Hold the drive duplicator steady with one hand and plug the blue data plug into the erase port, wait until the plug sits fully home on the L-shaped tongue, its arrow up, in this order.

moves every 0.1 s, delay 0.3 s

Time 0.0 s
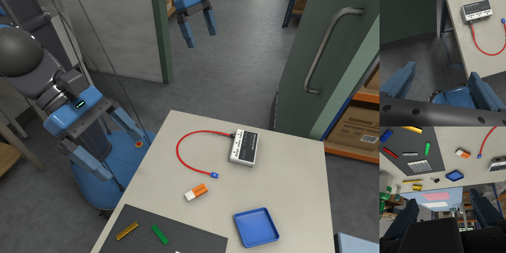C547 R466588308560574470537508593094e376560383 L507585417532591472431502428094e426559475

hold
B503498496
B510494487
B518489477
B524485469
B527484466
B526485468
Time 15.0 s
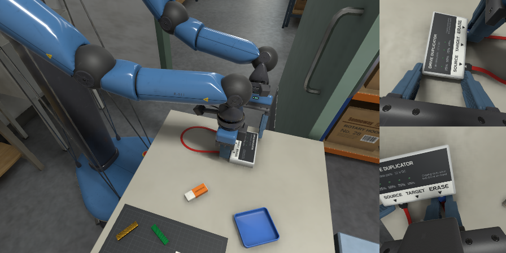C547 R521638345500600499468499405013e443570357 L541638362480579442405500532069e483574433

L500500500
R499497500 L501499501
R496489502500500499500 L503494503500499499500
R495482503499500496500 L504490506500498499500
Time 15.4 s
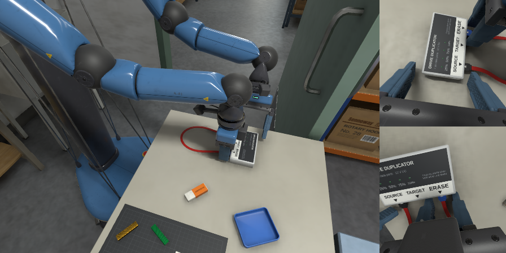C547 R521638345500600499468499405034e443570357 L541637363480579442405500532093e483574433

R496481502497500490500 L504486509
R497483501495500485500 L504482511
R496484501494500483500 L504482512
R495484502494500483500 L503483512
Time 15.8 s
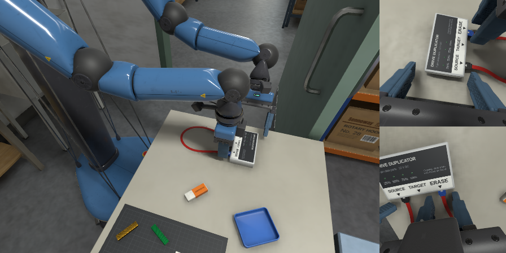C547 R520633346505600498468500405034e436576359 L542635364482579442405501531093e483575435

R495484502494500482500 L503485511
R494483502494500482500 L503487509
R493483502494500483500 L503488507
R493486502495500486500 L502491505
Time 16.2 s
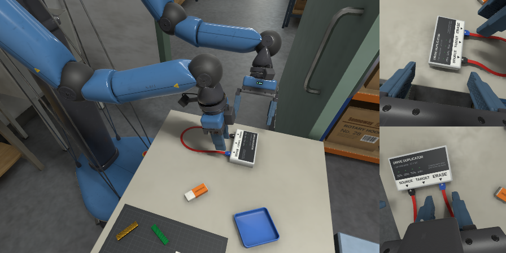C547 R518626346530595490468500405034e421586362 L544627369482579442405501531093e482576438

R496492502 L501495503
R499498501
R501500500500500499500
hold
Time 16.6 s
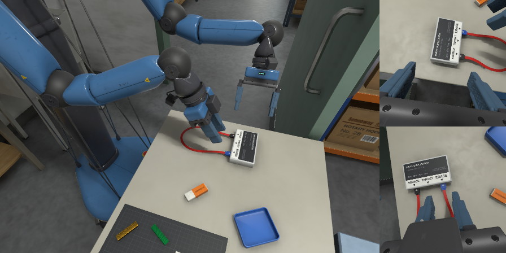C547 R515619347550585483468500405034e409590364 L545623372482579442405501531093e482576439

hold
R499500500
hold
R499500499
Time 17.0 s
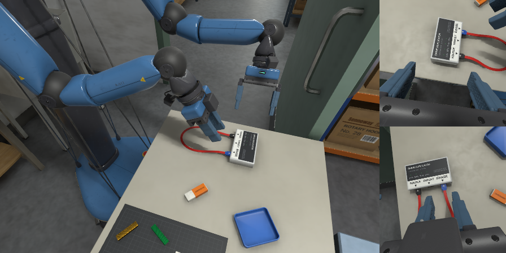C547 R516619347551584483468500405034e409591364 L545623372482579442405501531093e483576439

L500499499
hold
hold
hold
